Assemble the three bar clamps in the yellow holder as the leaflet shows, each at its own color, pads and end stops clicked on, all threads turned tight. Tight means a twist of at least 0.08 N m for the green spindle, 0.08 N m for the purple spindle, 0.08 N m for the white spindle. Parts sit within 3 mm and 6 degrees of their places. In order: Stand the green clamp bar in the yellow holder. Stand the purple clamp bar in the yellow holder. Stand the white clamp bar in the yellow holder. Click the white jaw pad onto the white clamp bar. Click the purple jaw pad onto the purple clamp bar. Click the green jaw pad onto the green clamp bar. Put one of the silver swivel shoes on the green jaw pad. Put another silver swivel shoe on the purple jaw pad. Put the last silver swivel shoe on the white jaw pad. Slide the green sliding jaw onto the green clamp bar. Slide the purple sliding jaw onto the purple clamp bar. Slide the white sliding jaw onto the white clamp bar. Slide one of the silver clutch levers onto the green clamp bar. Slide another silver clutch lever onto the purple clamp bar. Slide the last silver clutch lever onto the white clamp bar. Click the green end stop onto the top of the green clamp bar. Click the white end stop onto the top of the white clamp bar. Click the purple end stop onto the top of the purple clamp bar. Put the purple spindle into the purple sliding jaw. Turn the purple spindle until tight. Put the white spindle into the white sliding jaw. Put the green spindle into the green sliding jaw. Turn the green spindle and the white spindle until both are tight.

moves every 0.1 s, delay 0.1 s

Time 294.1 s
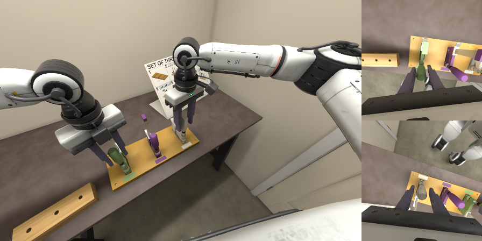C546 R502595334500600500426500432050e575530315 L448596299501600500557500582039e384522259

L500500500500446500500
L500500500500457500500e501493499
R500500500500500500460 L500500500500470500461
R500500500500500500460 L500500500500484500500
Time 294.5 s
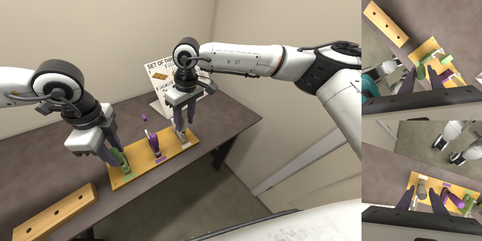C546 R502596334500600500426500432050e575530315 L448596299500600500489500599039e384520259

R500500500500500500460
hold
hold
R500500500500500500467
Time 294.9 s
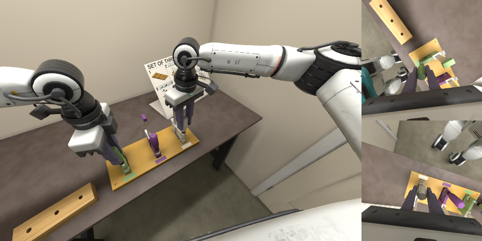C546 R502596334500600500426500432033e575530315 L448596299500600500480500598027e384519259

hold
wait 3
R500500500500516500500 L500500500500515500500
R500500501500534500500e498496500 L500500500500532500500
R500500501500545500500 L500500500500543500500
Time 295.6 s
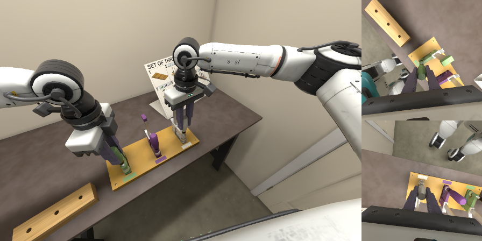C546 R502596334500600500416500446027e575530315 L448596299500600500496500600027e384520259

R499500501500552500500 L500500500500549500500
R500501501500555500500 L500500500500552500500
R500501501500556500500e500495499 L500500501500553500500e500502501
R500501501500556500500 L500500501500553500500
